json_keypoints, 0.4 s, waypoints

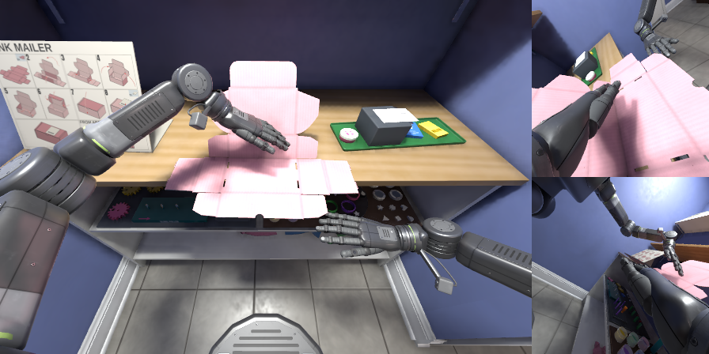R 351 -201 748, 7 62 -78, 8 78 62, 28, tips 55 104 74, 27 141 101, 4 153 101, -18 145 98, -40 124 85. L 558 44 900, 0 -1 -100, -10 99 -1, 30, tips 56 -104 74, 26 -144 97, 5 -154 102, -18 -145 97, -40 -123 85. Base. Head 0 40. Camera 156 -2 1267, 66 0 -75, 0 -100 0
{"right": {"points": [342.3, -274.5, 842.5, 348.6, -219.2, 733.5, 352.6, -181.9, 763.1], "thumb": [55.4, 104.2, 74.0], "index": [26.6, 140.5, 100.7], "middle": [4.1, 153.3, 101.4], "ring": [-17.8, 144.9, 97.6], "little": [-40.0, 123.6, 84.6]}, "left": {"points": [557.7, 45.2, 1019.9, 555.2, 68.3, 899.5, 560.1, 18.8, 900.2], "thumb": [55.8, -104.0, 74.2], "index": [26.3, -143.8, 96.7], "middle": [4.5, -153.7, 101.9], "ring": [-18.0, -144.7, 97.4], "little": [-39.8, -122.5, 84.8]}, "base": [0.0, 0.0, 0.000], "head": [0.002, 0.698]}

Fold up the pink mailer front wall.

{"right": {"points": [341.9, -261.7, 834.7, 348.2, -206.7, 725.7, 352.2, -169.7, 754.8], "thumb": [55.3, 104.2, 73.9], "index": [27.0, 143.3, 97.1], "middle": [4.1, 153.6, 101.2], "ring": [-17.9, 144.9, 97.6], "little": [-40.0, 123.6, 83.6]}, "left": {"points": [562.0, 41.6, 1022.0, 559.6, 66.1, 902.0, 563.0, 16.6, 902.1], "thumb": [55.9, -104.5, 74.5], "index": [26.2, -143.8, 96.7], "middle": [4.6, -152.8, 101.7], "ring": [-18.2, -144.4, 97.7]}, "base": [0.0, -0.1, 0.000]}
